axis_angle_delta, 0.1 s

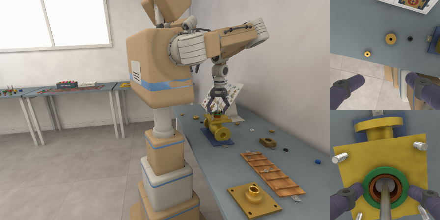R 307 -88 154, -1 -1 -100, -89 45 0, 50, tips 0 -33 146, 0 34 146. L 342 225 360, 0 0 -100, 0 -100 0, 50, tips 0 33 146, 0 -33 147. Base. Camera -297 -807 504, 34 88 -34, 92 -38 -5

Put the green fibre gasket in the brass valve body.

right position: 0.0 0.0 -1.0; rotation: 0.43 -0.89 -0.16 0.1; gripper: 3.6; thumb: 0.0 2.8 -0.9; index: 0.0 -4.1 -1.6
left position: 0.0 0.0 0.0; rotation: 1.00 -0.08 -0.04 0.1; gripper: 4.9; index: 0.0 0.0 0.0
base: 0.0 0.0 0.0
